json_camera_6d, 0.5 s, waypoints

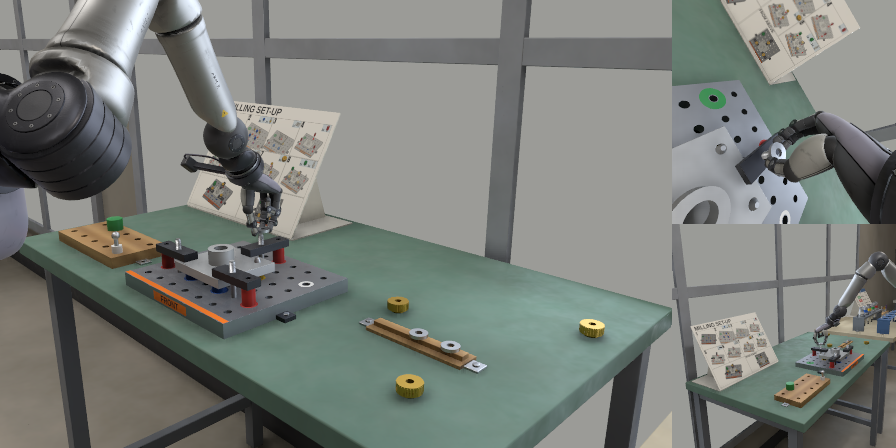R -135 6 1125, 0 96 28, 51 -24 83, 19, tips 13 24 104, 20 54 105, 5 56 105, -8 36 47. Base. Camera 421, 0 -96 -28
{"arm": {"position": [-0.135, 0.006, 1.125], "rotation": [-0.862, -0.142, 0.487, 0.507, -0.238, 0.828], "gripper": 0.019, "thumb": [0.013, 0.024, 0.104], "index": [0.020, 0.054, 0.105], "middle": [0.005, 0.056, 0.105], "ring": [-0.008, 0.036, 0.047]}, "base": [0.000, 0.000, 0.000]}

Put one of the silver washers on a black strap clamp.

{"arm": {"position": [-0.137, 0.015, 1.129], "rotation": [-0.862, -0.142, 0.487, 0.507, -0.238, 0.828], "gripper": 0.004, "thumb": [0.013, 0.034, 0.101], "index": [0.019, 0.048, 0.104], "middle": [0.005, 0.051, 0.103], "ring": [-0.008, 0.036, 0.047]}, "base": [0.000, 0.000, 0.000]}
